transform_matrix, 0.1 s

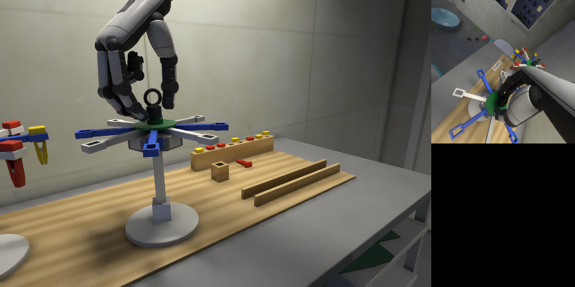R 561 356 259, 8 -19 -98, -35 91 -21, 37, tips 21 37 176, 34 96 178, 9 96 178, -14 57 94, -31 56 84. Base. Camera 64 407 329, 91 -31 -29, -33 -94 -2
matrix: -0.934 -0.346 0.083 0.561 -0.356 0.914 -0.194 0.356 -0.008 -0.211 -0.977 0.259; gripper: 0.037; thumb: 0.021 0.037 0.176; index: 0.034 0.096 0.178; middle: 0.009 0.096 0.178; ring: -0.014 0.057 0.094; little: -0.031 0.056 0.084
base: 0.000 0.000 0.000

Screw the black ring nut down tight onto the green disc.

matrix: -0.749 -0.650 0.128 0.561 -0.663 0.731 -0.160 0.356 0.010 -0.205 -0.979 0.258; gripper: 0.036; thumb: 0.022 0.038 0.177; index: 0.034 0.094 0.178; middle: 0.009 0.094 0.178; little: -0.030 0.055 0.084
